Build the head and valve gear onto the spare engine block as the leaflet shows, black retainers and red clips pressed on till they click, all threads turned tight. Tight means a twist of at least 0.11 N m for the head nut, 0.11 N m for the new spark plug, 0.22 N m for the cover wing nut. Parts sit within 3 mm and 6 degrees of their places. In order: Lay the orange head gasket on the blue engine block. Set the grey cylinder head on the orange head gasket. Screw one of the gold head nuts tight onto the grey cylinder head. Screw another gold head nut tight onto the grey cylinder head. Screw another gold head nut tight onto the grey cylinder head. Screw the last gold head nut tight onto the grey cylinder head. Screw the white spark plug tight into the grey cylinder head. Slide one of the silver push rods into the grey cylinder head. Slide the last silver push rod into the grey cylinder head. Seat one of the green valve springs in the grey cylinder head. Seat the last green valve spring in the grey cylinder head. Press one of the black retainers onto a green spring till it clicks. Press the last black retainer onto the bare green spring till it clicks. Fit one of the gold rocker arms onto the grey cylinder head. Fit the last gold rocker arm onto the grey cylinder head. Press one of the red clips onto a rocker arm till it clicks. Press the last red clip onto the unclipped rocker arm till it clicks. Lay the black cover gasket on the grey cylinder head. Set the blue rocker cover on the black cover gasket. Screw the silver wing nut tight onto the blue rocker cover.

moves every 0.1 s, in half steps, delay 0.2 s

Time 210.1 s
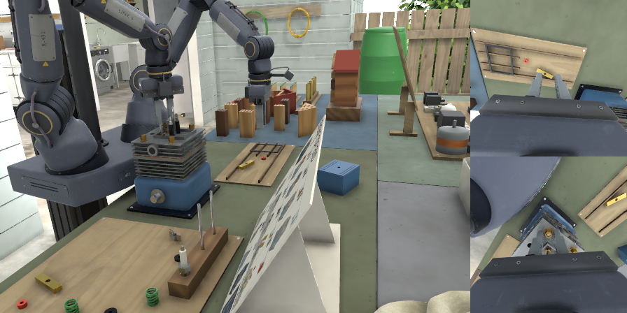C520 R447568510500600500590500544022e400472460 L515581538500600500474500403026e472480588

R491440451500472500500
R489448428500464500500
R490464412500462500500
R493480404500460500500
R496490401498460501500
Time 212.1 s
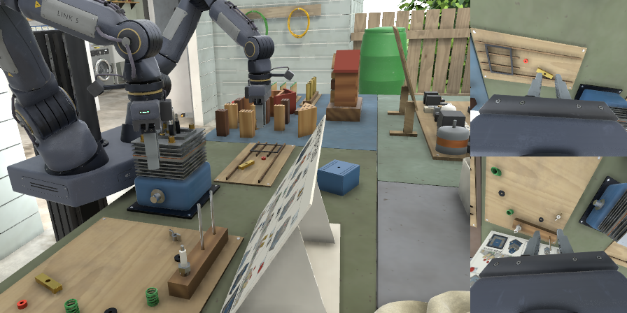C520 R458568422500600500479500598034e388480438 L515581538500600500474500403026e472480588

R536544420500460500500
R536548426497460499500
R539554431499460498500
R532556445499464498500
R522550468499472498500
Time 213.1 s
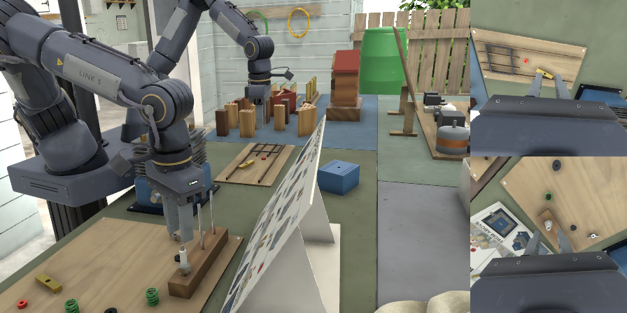C520 R471589396500600500434500576034e403500421 L515581538500600500474500403026e471480588

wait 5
R499498503
hold
hold
hold
R499514503
R499530503
R499540503
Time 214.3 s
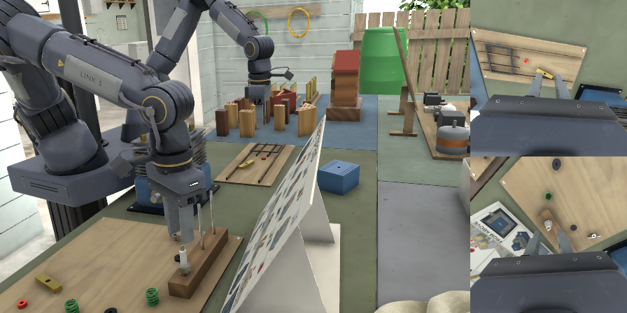C520 R472590396500600500435500576034e404501421 L515581538500600500474500403026e472480588

R499540503
R498540501
R498540501
R498538501
R499532503
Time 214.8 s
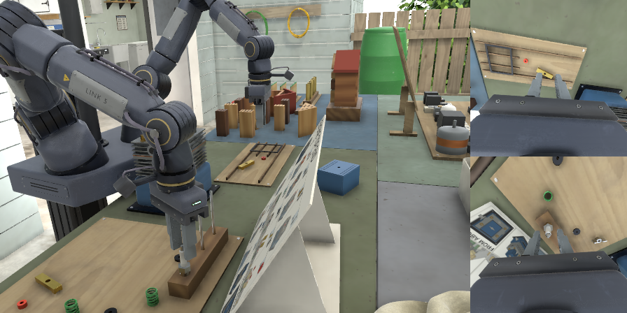C520 R472601396500600500435500576034e406505419 L515581538500600500474500403026e472480588

R499520503
R498508501
hold
hold
R499498503500500500466
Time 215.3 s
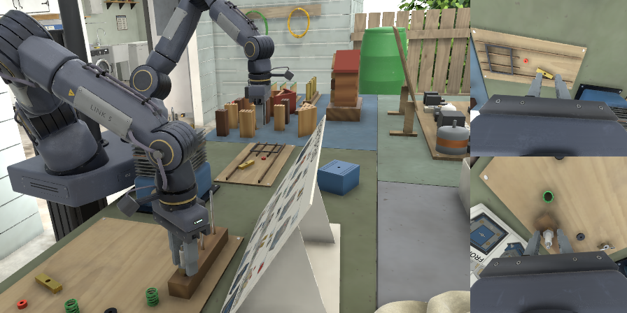C520 R472607396500600500435500576034e408508418 L515581538500600500474500403026e471480588

hold
hold
hold
hold
hold
hold
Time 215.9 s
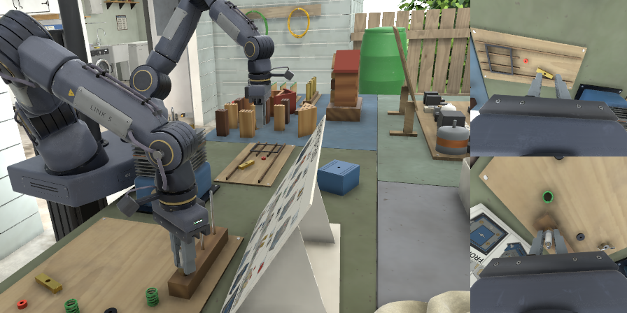C520 R472607397500600500435500576020e408508418 L515581538500600500474500403026e472480588

hold
R498478501500498500500
R497458508500496500500
R488444532499484498500e475468512
R481444559500472500500
R475442575500464500500
R474444582500462500500
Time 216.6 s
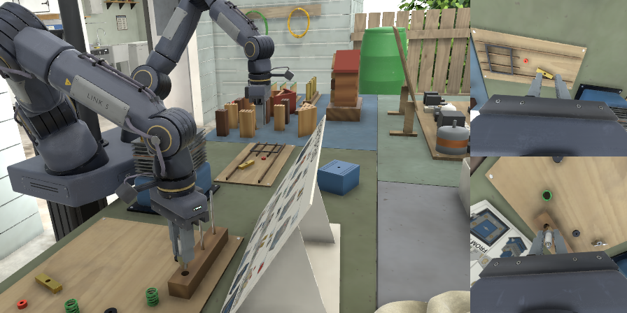C520 R470598401500600500429500570020e403501421 L515581538500600500474500403026e471480588

R473448585502462499500
R473448590503462501500
R472450588501462502500
R472450588500462500500
R472452588500462500500
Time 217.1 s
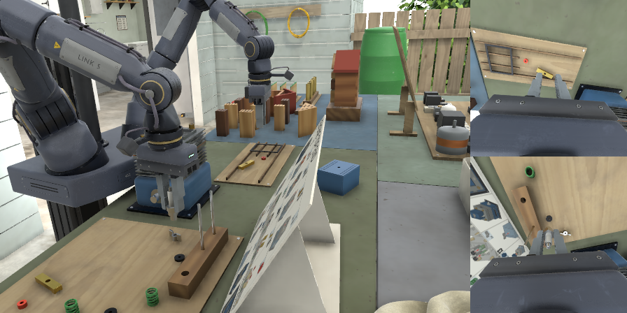C520 R464585422500600500409500542020e393488429 L515581538500600500474500403026e471480588

R472454588501462502500
R471454590501460502500
R473454590502462499500
R473456590502462499500
R471456590501462502500
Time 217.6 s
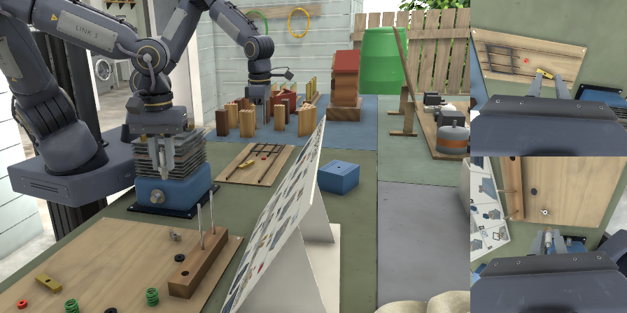C520 R456573445500600499400500508020e385479439 L515581538500600500474500403026e472480588

R470458589501462502500
R470458591500462500500
R471460590502462499500
R470460593503462501500
R471464595503462501500
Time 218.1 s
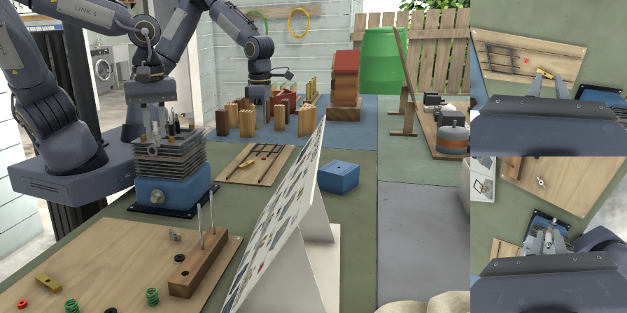C520 R449562468500600499403500475020e379474447 L515581538500600500474500403026e472480588

R471468595500462500500
R471480590500462500500e521500497
R472494583501466502500
R481516555503476501500
R491532524502490499500
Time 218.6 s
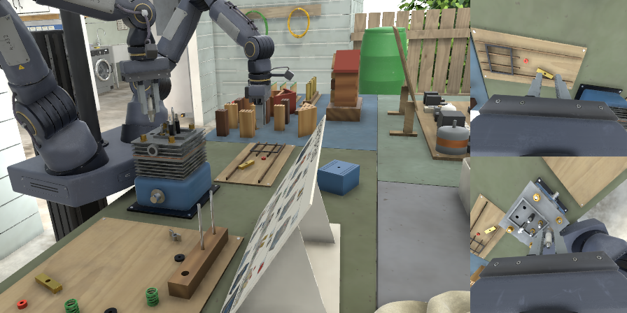C520 R442555492500600499418500443020e382473449 L515581538500600500474500403026e472480588

R498526505
R498510501500500500500
hold
hold
hold
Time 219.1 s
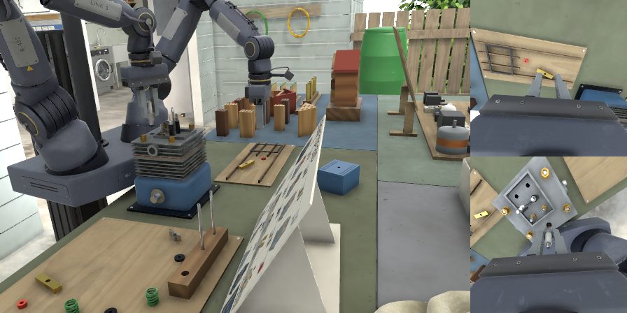C520 R440559497500600500422500437020e386474448 L515581538500600500474500403026e472480588

hold
R499500498
hold
hold
R497500499
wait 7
R496510502
R496522502
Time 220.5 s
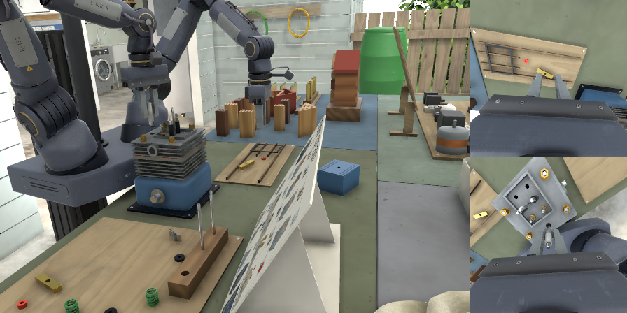C520 R440560497500600500422500437020e386474448 L515581538500600500474500403026e472480588

R496528502
R498524501
R498518501
R498516501
hold
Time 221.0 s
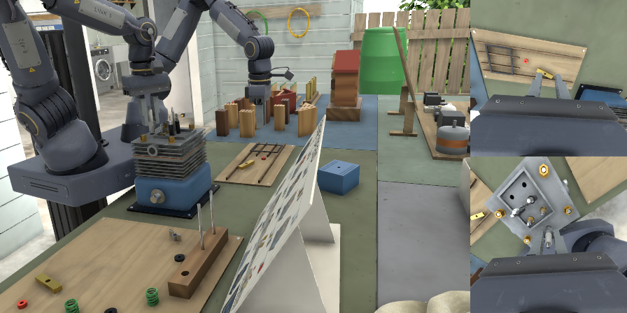C520 R440566497500600500422500437020e390475446 L515581538500600500474500403026e472480588

R497504499
hold
hold
R499498498499546498500
R499498498499592498500
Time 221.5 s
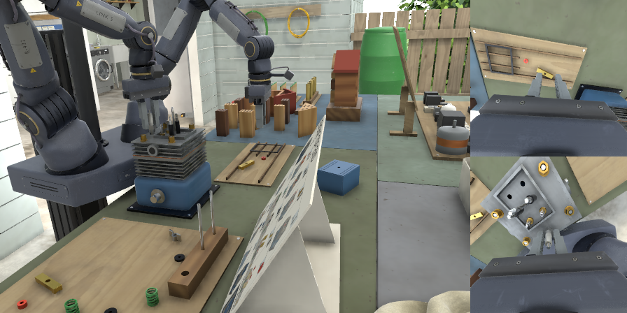C520 R440567497499600500422500437020e391476446 L515581539500600500474500403026e472480588

R499498498500616500500
R499498498500616500500
R497498497500614500500
R497498497498616501500
R497498497498616501500
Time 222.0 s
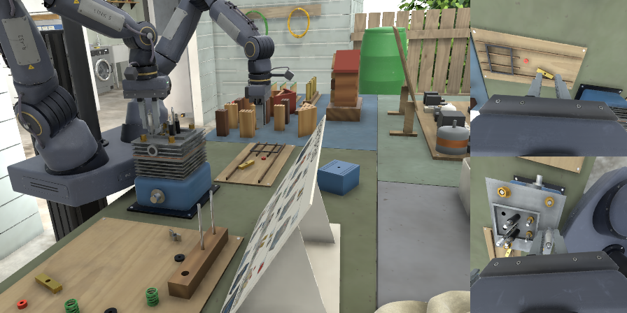C520 R440567497500600501403500525020e388473451 L516581539500600500474500403026e472480588

R495498498500618500500
R495498498500618500500
R495498498498616501500
R493498499498618501500
R494498501500616500500
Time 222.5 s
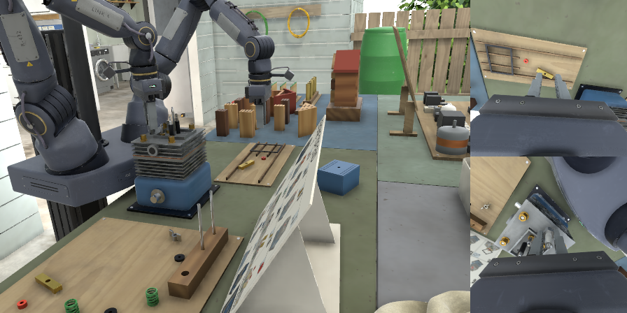C520 R441567497501600500472500596020e386471455 L516581538500600500474500403026e472480588

R494498501500618500500
R494498501501616502500
R495498503501618502500
R495498503500616500500
R495498503500616500500
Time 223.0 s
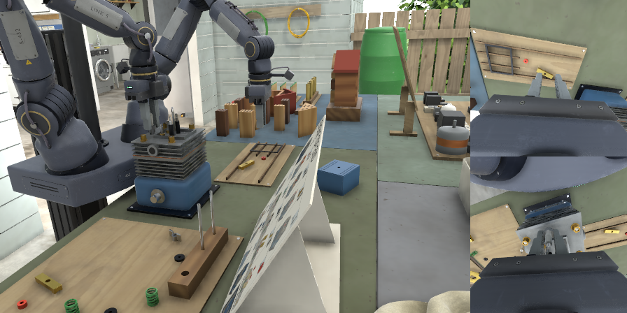C520 R440567497500600500569500573020e384470458 L515581538500600500474500403026e472480588

R495498504500616500500
R495498504502614499500
R495498504502614499500
R497498503502618499500
R497498503502612499510
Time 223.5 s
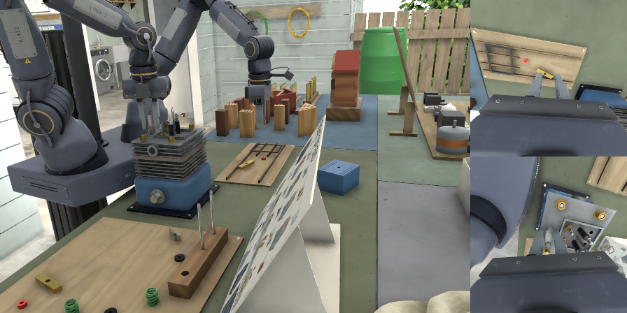C520 R440567497500600499598500479020e383469461 L515581538500600500474500403026e472480588

R498498505500570500509
hold
R499498503502504499500
hold
hold
